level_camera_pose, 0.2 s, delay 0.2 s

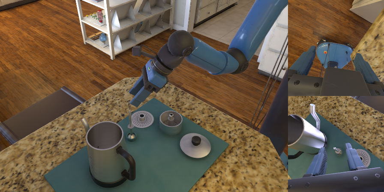R -35 513 585, -61 79 -10, -10 6 99, 46. L 504 648 332, 0 100 0, -88 0 48, 94. Base. Camera 1629, -1 66 75, 100 1 0
R491628396439579490490506599046 L626662333500600500412500548094 B500500500

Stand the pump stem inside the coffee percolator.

R487628394437577488482501598046
